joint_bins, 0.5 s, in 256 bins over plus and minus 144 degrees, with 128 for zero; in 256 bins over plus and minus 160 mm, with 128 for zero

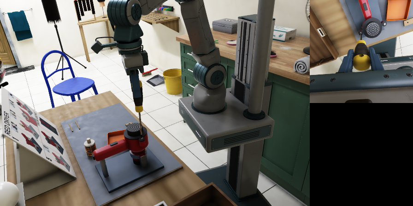R joints -8 13 35 89 -8 80 -135, 427 275 328, 0 -1 -100, -3 -100 1, 32. Torso joints 481. Base. Camera 514 949 647, -18 -86 -48, -96 25 -9

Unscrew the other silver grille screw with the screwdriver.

123 128 122 127 129 129 172 53 128 128 128 128
